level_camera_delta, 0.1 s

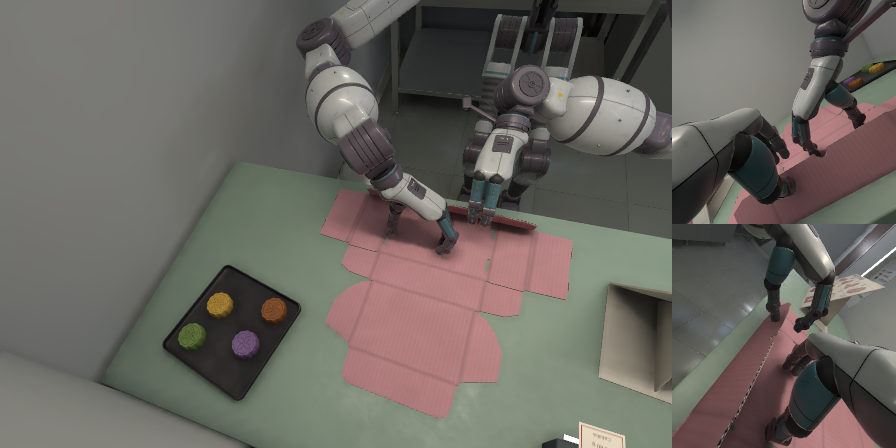R 79 749 464, -9 99 -15, 91 2 -41, 90, tips 21 3 153, 30 113 155, 6 113 155. L 206 701 483, -15 91 -40, 33 43 84, 32, tips 21 -31 153, 30 -83 155, 6 -83 154. Base. Camera 1654, -11 82 56, 99 14 0

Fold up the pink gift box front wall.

R500509501502500503501t500500500i502500500m500500500 L499504491502500500492t501492498i500500500m500500500
